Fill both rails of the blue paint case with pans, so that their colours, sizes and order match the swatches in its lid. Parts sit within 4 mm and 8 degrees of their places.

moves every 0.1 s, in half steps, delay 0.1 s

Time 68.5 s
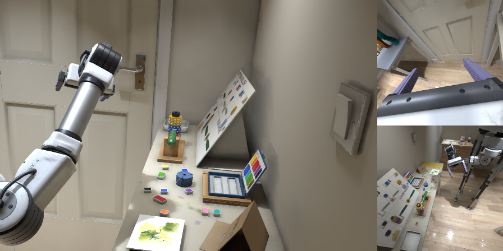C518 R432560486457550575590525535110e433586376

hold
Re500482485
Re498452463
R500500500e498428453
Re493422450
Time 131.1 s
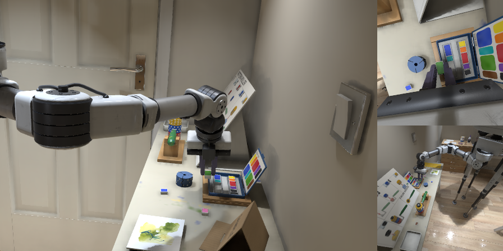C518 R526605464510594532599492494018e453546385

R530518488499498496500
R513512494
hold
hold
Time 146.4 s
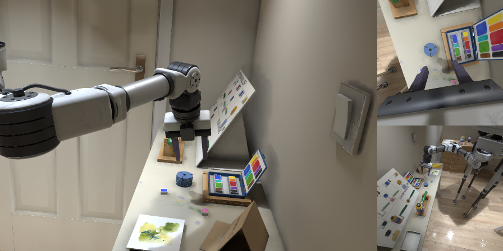C518 R511591458517594528598484493060e442546374

hold
hold
hold
hold
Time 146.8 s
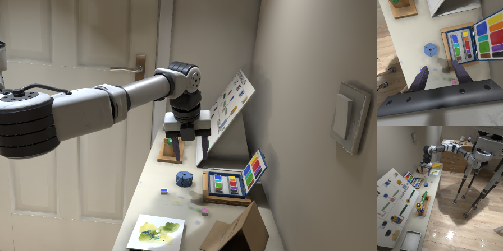C518 R511591458517595528599484493060e443546374

hold
hold
hold
hold
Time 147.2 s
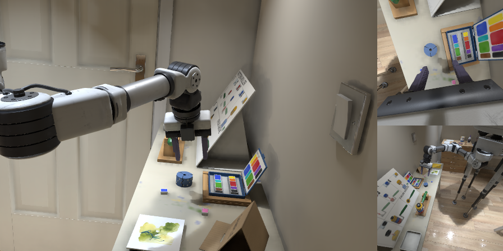C518 R511591458517595528599484493060e443546374

done
